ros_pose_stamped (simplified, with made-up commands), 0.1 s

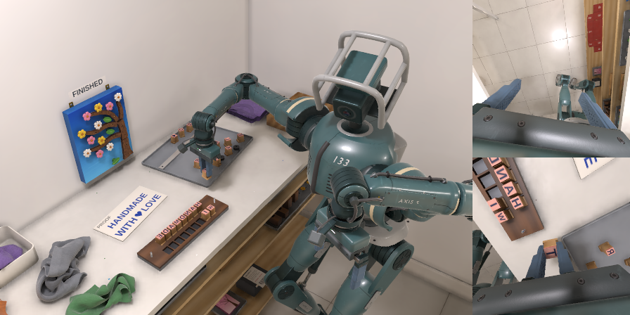R 337 -382 911, 0 -1 -100, 28 -96 0, 21. L 369 348 1165, 0 0 -100, 0 -100 0, 110. Base. Camera 866 832 1927, -38 -71 -59, -88 48 -1
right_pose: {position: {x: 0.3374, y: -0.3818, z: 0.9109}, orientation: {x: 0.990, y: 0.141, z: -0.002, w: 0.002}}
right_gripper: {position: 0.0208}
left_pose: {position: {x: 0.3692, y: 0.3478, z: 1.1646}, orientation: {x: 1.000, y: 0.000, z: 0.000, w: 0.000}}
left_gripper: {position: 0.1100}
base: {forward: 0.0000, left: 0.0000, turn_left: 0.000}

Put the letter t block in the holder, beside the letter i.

right_pose: {position: {x: 0.3742, y: -0.3260, z: 0.9129}, orientation: {x: 0.985, y: 0.171, z: 0.001, w: -0.001}}
right_gripper: {position: 0.0109}
left_pose: {position: {x: 0.3692, y: 0.3479, z: 1.1644}, orientation: {x: 1.000, y: 0.000, z: 0.000, w: 0.000}}
base: {forward: -0.0002, left: 0.0000, turn_left: 0.000}
